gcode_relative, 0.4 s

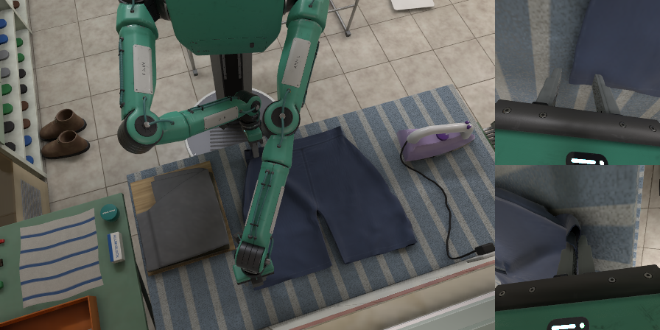R 398 69 840, 46 11 -88, -86 -20 -47, 4. L 833 38 855, 20 4 -98, -24 97 -1, 45. Base. Camera 934 19 2037, -38 2 -93, 6 100 -1

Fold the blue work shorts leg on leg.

T1 G91 G1 X0.0 Y0.0 Z0.0 A0.0 B0.0 C0.0 S5.5
T2 G91 G1 X-1.8 Y0.2 Z-7.3
